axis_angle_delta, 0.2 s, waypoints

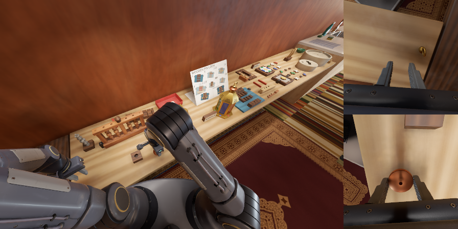R 357 94 39, 0 0 -100, 83 55 0, 51. L 190 441 145, -1 0 -100, -59 81 0, 32. Base. Head 0 50. Camera 48 1 769, 64 0 -77, 0 -100 0

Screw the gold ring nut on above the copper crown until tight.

right position: 1.1 -0.7 5.5; rotation: -0.80 0.56 -0.23 0.2; gripper: 4.1
left position: -3.3 3.6 -2.9; rotation: 0.98 -0.19 -0.10 0.2
base: 0.0 0.0 0.0
